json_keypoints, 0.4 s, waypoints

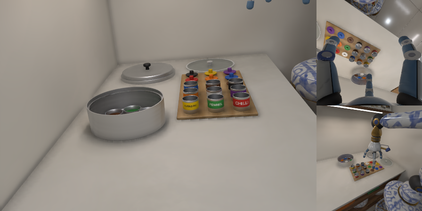R 335 212 281, 0 0 -100, 0 100 0, 142, tips 0 -82 147, 71 41 147, -71 41 147. Base. Camera 544 1209 388, 13 -92 -37, -99 -10 -10
{"arm": {"points": [334.6, 211.8, 400.7, 334.6, 130.8, 280.7, 334.6, 292.9, 280.7], "thumb": [0.0, -81.8, 146.7], "index": [70.7, 40.8, 146.8], "middle": [-70.7, 40.8, 146.8]}, "base": [0.0, 0.0, 0.000]}

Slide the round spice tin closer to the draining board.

{"arm": {"points": [345.5, 213.6, 395.5, 343.4, 139.8, 275.5, 349.8, 287.7, 275.6], "thumb": [0.0, -69.8, 146.7], "index": [60.7, 34.8, 146.8], "middle": [-60.7, 34.8, 146.8]}}
